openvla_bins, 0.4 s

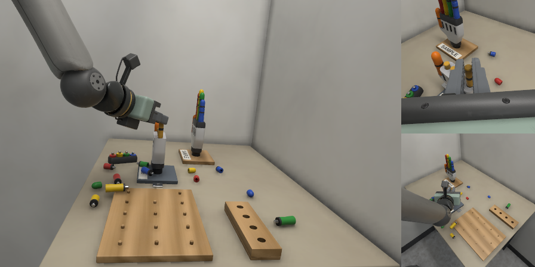R -98 -36 729, 51 22 83, 82 19 -55, 10. Base. Camera 281, 10 -97 -20

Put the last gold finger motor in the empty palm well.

125 149 132 128 128 128 1 128 128 128
